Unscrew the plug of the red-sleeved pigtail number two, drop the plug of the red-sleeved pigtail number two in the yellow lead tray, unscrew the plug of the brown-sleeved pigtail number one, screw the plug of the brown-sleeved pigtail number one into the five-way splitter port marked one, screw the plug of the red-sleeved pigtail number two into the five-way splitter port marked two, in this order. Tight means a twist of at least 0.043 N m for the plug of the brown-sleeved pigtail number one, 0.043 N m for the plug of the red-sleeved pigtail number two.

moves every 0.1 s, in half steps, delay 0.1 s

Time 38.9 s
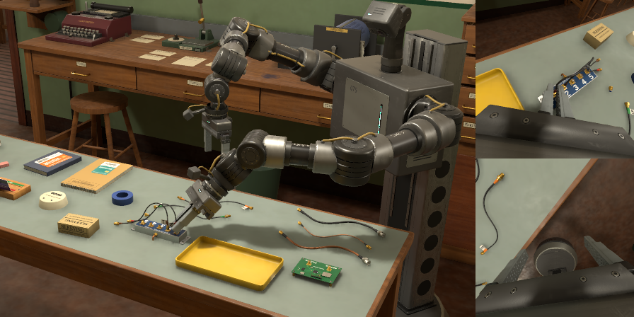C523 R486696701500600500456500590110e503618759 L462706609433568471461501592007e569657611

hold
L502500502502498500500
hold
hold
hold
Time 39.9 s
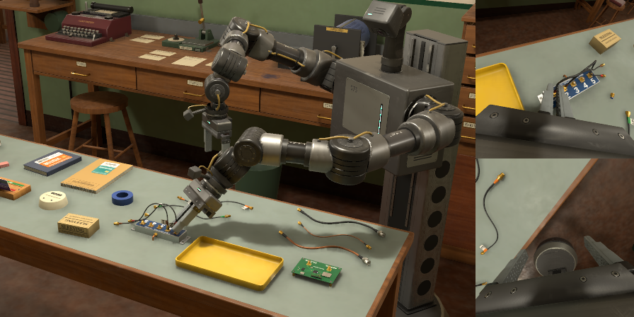C523 R486696701500600500456500590110e503618759 L462706609433568469457500590007e568657612

L501500504500520500500
L501500504500540498500
L500500502500566498500
L499500504500588500500
L501500504502590500500
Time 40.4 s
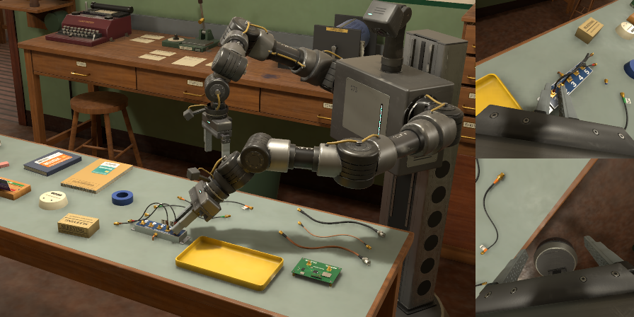C523 R486696701500600500456500590110e503618759 L462707610427569497496500600015e574658605

L501500504502584500500
L501500506502574500500
L501500506502560502500e439480577
L502498502502548502485e437496587
L502494500500532500500
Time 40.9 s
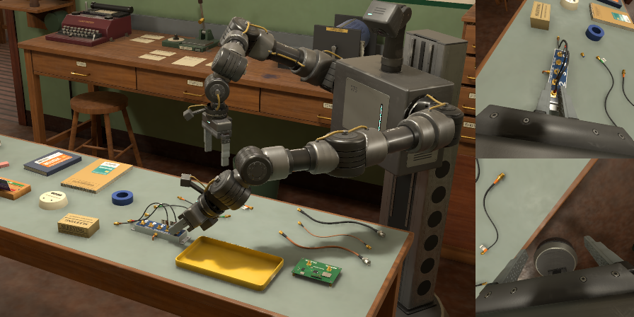C523 R486696701500600500456500590110e503618759 L462707611436568536548499588015e566654614

L502494500498514500500
L500496500500490500500e515490477
L500496500500472500500e545484434
L500498498500456500500
L500496498500442500500
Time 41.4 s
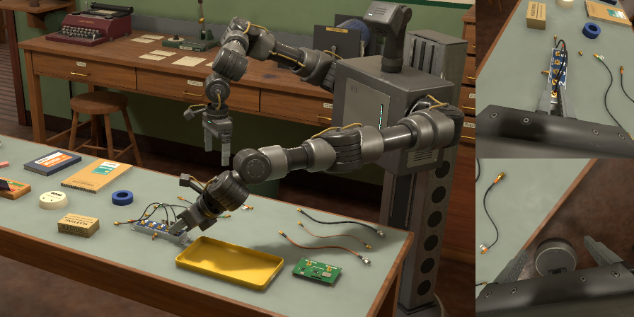C523 R487696701500600500456500590110e503618759 L462707610434568531543500590012e567654613

L501494496500430500500
L503496495502418500500
L503496495504406501500
L503494496504412503500
L504494499502430502510
